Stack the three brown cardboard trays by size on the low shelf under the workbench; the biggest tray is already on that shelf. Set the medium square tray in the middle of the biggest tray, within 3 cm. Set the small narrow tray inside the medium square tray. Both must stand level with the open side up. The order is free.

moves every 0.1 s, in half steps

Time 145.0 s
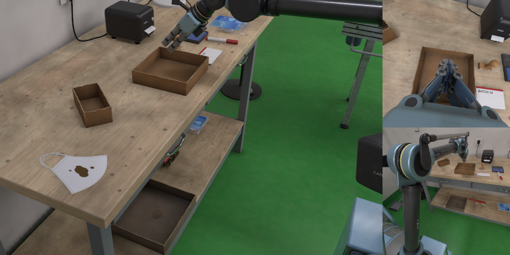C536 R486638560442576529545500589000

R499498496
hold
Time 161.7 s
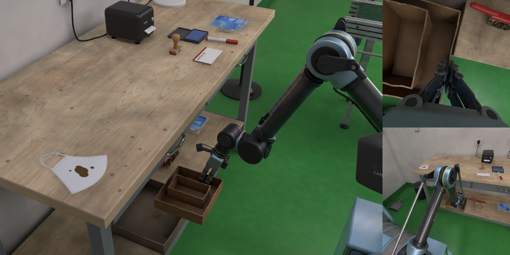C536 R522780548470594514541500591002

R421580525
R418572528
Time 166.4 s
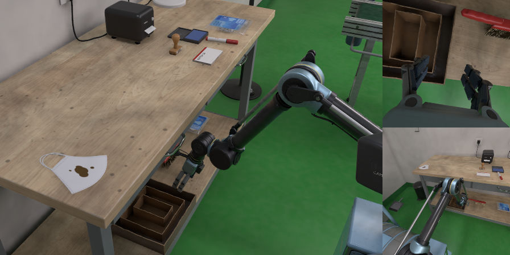C536 R503800567470594516548500588101

R582460531501510499531
R575464527501508499500
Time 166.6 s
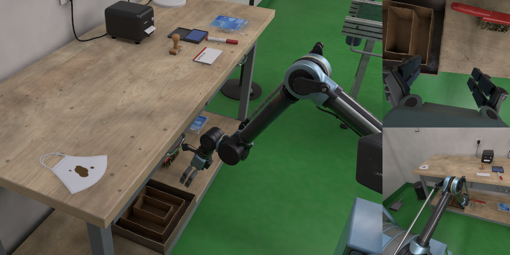C536 R512796571470594518551500586120

R561470521500506500500
R549478519500506500500
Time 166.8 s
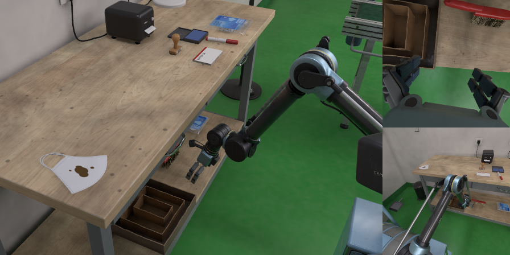C536 R518793573470594518553500585120

R535484513
R523488509500504497500
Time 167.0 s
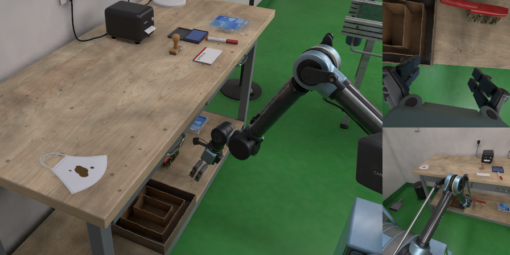C536 R521792574471594518554500584120

R513492504
hold
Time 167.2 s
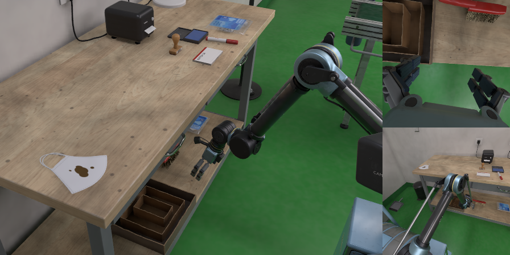C536 R522791575472594518555500584120

hold
hold
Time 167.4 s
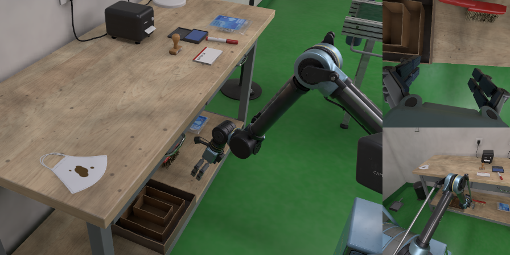C536 R522791575472594518555500584120

hold
hold
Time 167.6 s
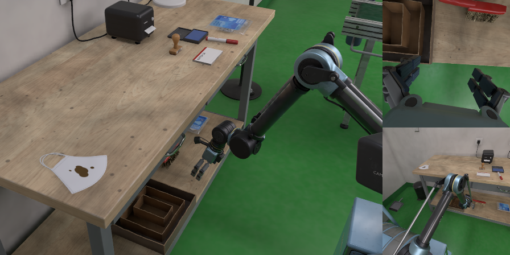C536 R522791575472594518555500584120

hold
hold
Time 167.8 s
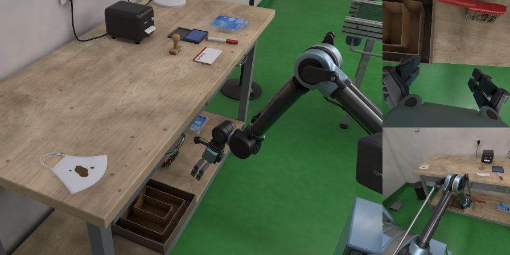C536 R522791575472594518555500584120

hold
hold
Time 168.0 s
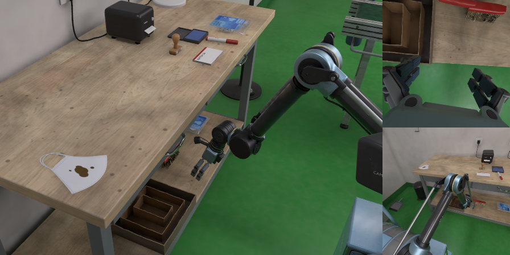C536 R522791575472594518555500584120

done
